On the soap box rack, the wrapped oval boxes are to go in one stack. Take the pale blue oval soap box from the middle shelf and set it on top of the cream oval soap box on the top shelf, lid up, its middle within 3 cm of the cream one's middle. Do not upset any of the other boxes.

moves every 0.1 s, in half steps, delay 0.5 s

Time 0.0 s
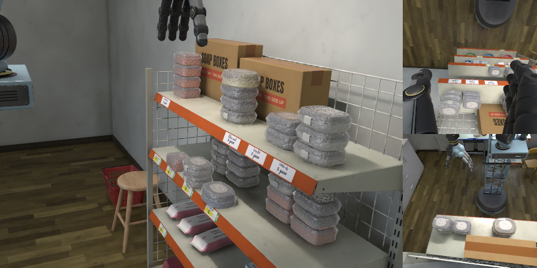C517 R488512502500600500456500590152t500408676i530590678m500590678r470590678e382402522

hold
R499510507
R502524517
R503542531501500498500
R506554541
R504568549503500497500
R504580558503502497500
R505588563
R507590565501502498500
R507590565
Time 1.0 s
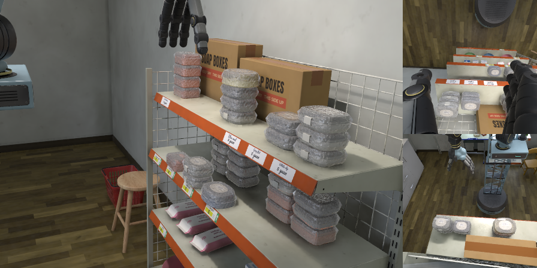C517 R488520507500600501456499590152t500408676i530590678m500590678r470590678e384403522

R504590565501500496500
R504590565501500496500
R505590563501502496500
R506590562501502496500
R505590563499502494500
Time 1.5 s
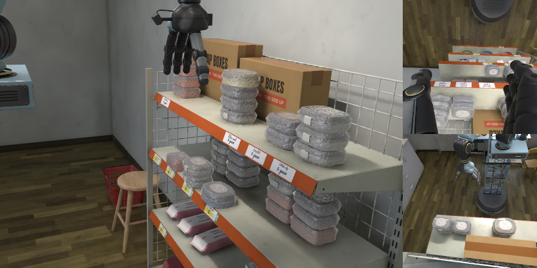C517 R490542523501600502458499591152t500408676i530590678m500590678r470590678e394406524

R503590562499502494500
R503592562499500494500
R505592561501500493500
R505592561502500491500
R503592559503500490500
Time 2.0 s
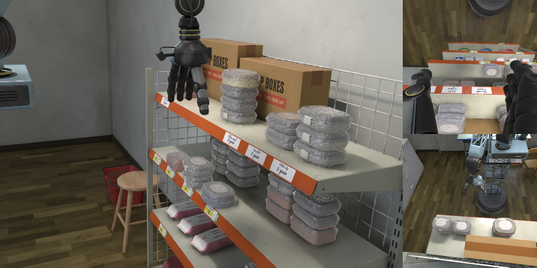C517 R491566539505600502459500591152t500408676i530590678m500590678r470590678e408413529

R502592558503500487500
R503594557505500484500
R501594555507500482500
R500594554508498481500
R500596554509498479500
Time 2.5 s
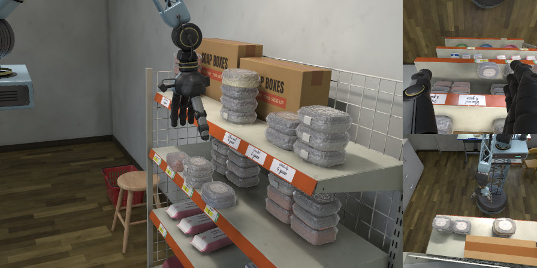C517 R492590555510599502459502591152t500408676i530590678m500590678r470590678e423424539

R500596554512496476500
R501596552513496475500e557584534
R499594548516496474500e559590525
R499590543516496474500e558596521
R498578540515496476500e550592518
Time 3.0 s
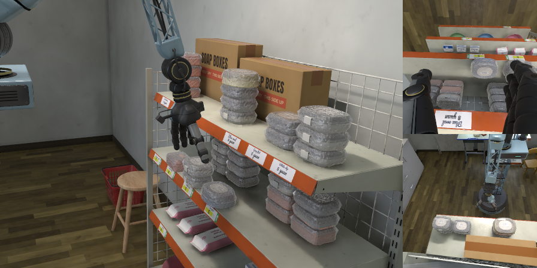C517 R493615569525597508460503591152t500408676i530590678m500590678r470590678e437439552

R499566533512498479500e543584514
R500550526510498482500e532570511
R499538517507498488500
R500522510505498491500
R500510503
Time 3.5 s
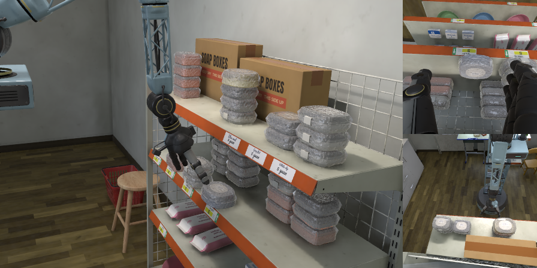C517 R493638582543588520457501590152t500408676i530590678m500590678r470590678e451462560

hold
hold
R503500500
R512508504
R522518511
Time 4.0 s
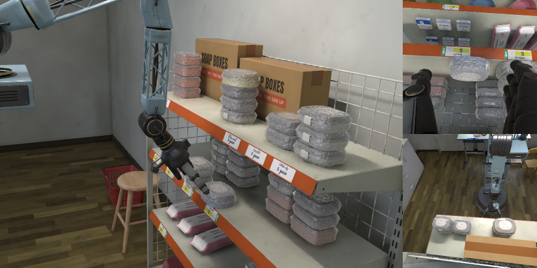C517 R493646587552582525456500590152t500408676i530590678m500590678r470590678e456474562

R536530516500498500500
R543538520
R554540523500496500500
R555540527e516546500
R557534528
R552528525
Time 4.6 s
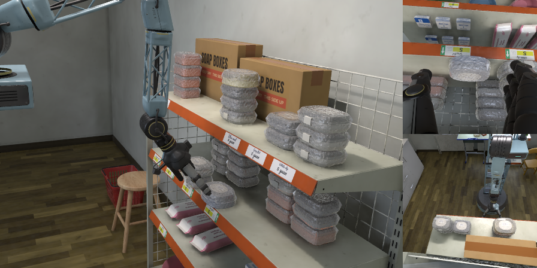C517 R497649588552582525456500590152t500408676i530590678m500590678r470590678e457478563

R542520521
R534514518
R525510513
R516508508
R509504505
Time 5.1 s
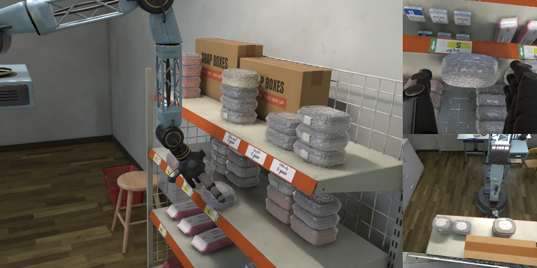C517 R510659594551582526454500589152t500408676i530590678m500590678r470590678e461489564

hold
hold
hold
Rt500503500i500497500m500497500r500497500
Rt500507500i500493500m500493500r500493500
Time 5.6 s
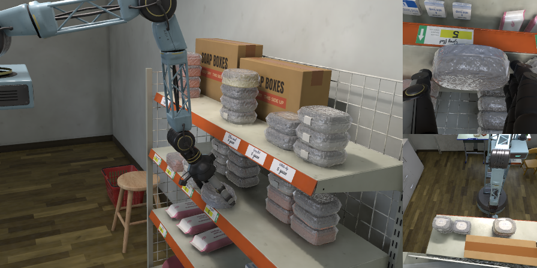C517 R518662598551582526454500589152t500408676i530590678m500590678r470590678e461493566

Rt500509500i500491500m500491500r500491500
Rt500510499i500490499m500490499r500490499
Rt500509499i500490499m500490499r500490499
Rt500503500i500499500m500499500r500490500
Rt500499501i500499501m500499501r500501500
Rt500504503i500496502m500496502r500501501
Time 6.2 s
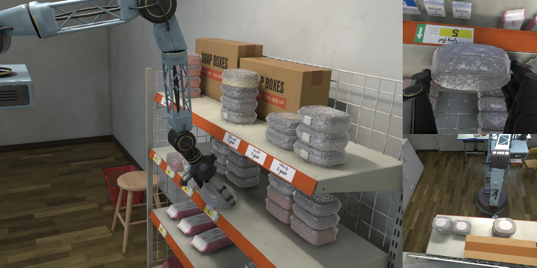C517 R518662598551582526454500589145t500414677i530583679m500583679r470583679e461493566

Rt500509503i500493501m500493501r500499501
Rt500511503i500494501m500494501r500496501
R498494499t500513503i500492501m500492501r500495501
R493484496r500496500
R484470492t500512502i500491501m500491501
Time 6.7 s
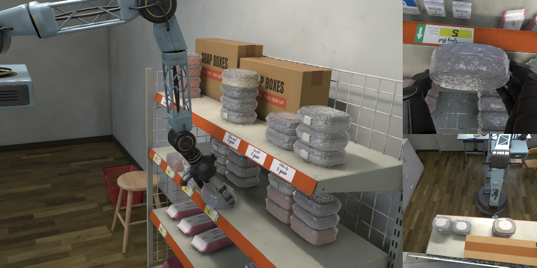C517 R518662598551582526454500589139t500416676i530579678m500578678r470575678e461493566

R473458486
R455448479e487442481
R439440471
R427432463
R419428463
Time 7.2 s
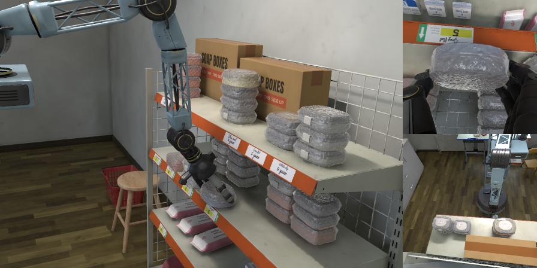C517 R516659598551582526454500589136t500418677i530578678m500578678r470571679e460489566

R423420465
R432410473e461408478
R448398481
R461390491
R473386501
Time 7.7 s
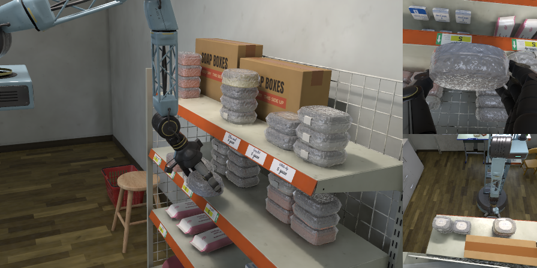C517 R500643590551582526454500589136t500418676i530578677m500578678r470570679e455472562

R485382509
R493382512e411396479
R499382514e407402478
R502382517500502500500e404408478
R502380517
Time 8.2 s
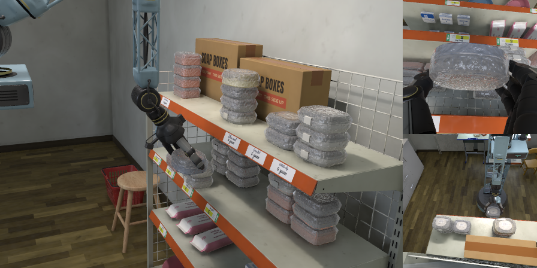C517 R488617586551582527454500589136t500418676i530578677m500578678r470570679e441446558

R502380517
R502380517
R502382517499502502500
R502382517
R506384521
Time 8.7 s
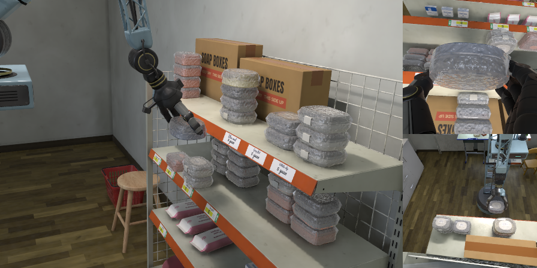C517 R487587589552582526455500589136t500418676i530578677m500578678r470570679e417421553

R517384524
R533392529
R552404537
R571424545
R589444552501502498500
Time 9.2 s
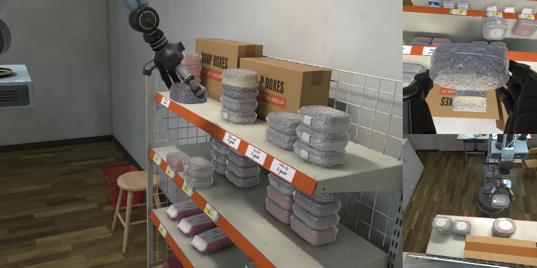C517 R487556594551582525456500590136t500418676i530578677m500578678r470570679e391405547

R601468554
R604488556
R600500551e575538538
R591508543e569540536
R576510536e560538531
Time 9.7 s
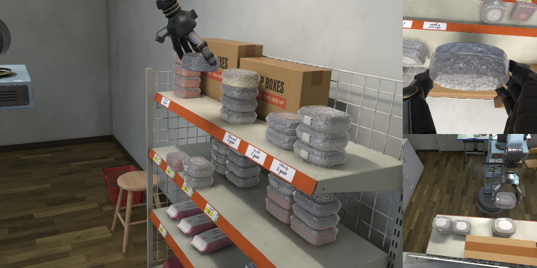C517 R501534604551582525456500590136t500418676i530578677m500578678r470570679e386403547

R561510529e551534523
R548508524501500498500e537526518
R533506517e527518512
R519504508e515510507
hold
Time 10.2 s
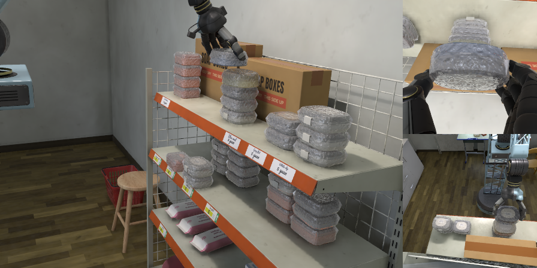C517 R525534616551582525456500590136t500418676i530578677m500578678r470570679e403413556

hold
hold
hold
Rt500511502i500491502m500491502
R501502498
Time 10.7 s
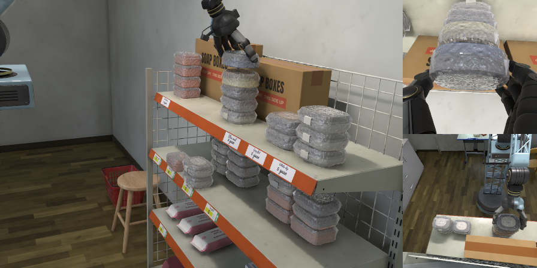C517 R533535620551582525457500590136t500418676i530578677m500578678r470570679e410417558

R503504497
R503508497
R503508497
R501508498
R501506498
R500508500
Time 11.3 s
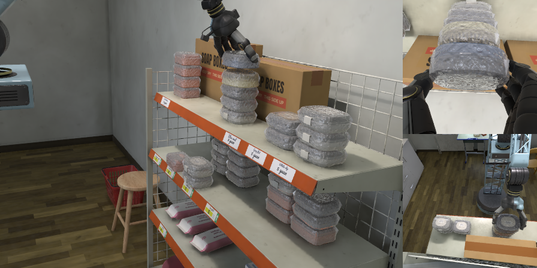C517 R533535620552582525456500590136t500418676i530578678m500577678r470570679e410417558

R500510500
R500512500
R500512500
R500510500
R500498500
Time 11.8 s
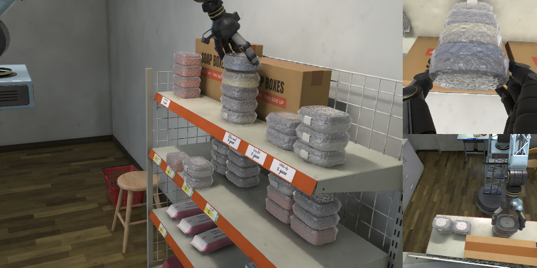C517 R534538619552582525456500590136t500418676i530578678m500577678r470570679e411418558

R500498500
hold
hold
hold
hold
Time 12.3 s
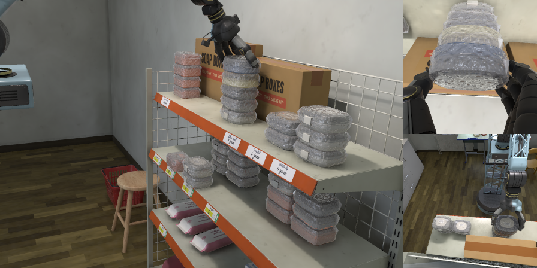C517 R534539619552582525456500590136t500418676i530578678m500577678r470570679e412419559

Rt500509502i500493501m500493501
Rt500504501i500497501m500497501r500499500
Rt500499500i500501500m500501500r500501500
hold
Rt500499500i500501500m500501500r500501500
Ri500501500m500501500r500502500
Rt500498500i500502500m500502500r500503500
Rt500495500i500505500m500505500r500508500
Rt500494500i500507500m500507500r500509500
Rt500494501i500509501m500509501r500515500
hold
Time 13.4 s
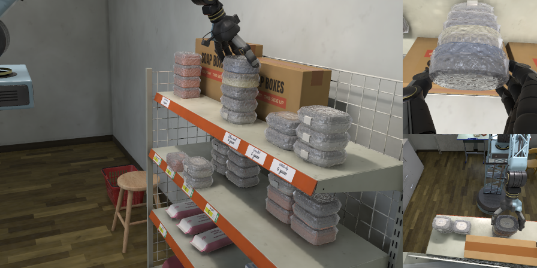C517 R534539619552582525456500590141t500415675i530580677m500580678r470572679e412419559

Rr500506499
hold
R495492496i500499500
R489482494r500501500
R482466490
R476454488
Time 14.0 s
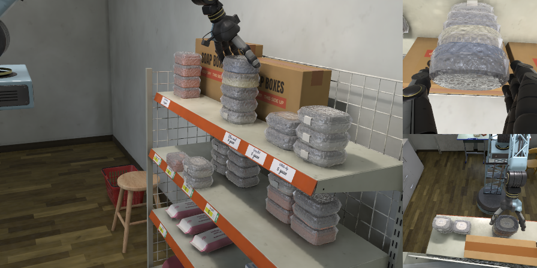C517 R534539619552582525456500590152t500407676i530591678m500591678r470590679e412419559

R470442486
R464432484
R466432482
R469440485
R478456489
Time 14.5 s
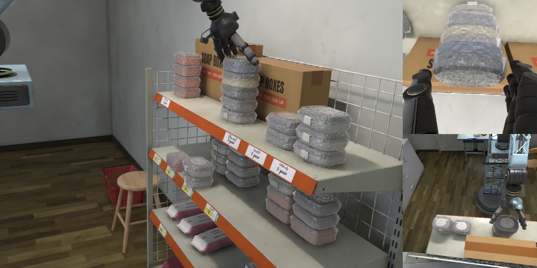C517 R531535618552582525456500590152t500407676i530590678m500591678r470591678e407415556

R485468493
R491482495
hold
hold
hold
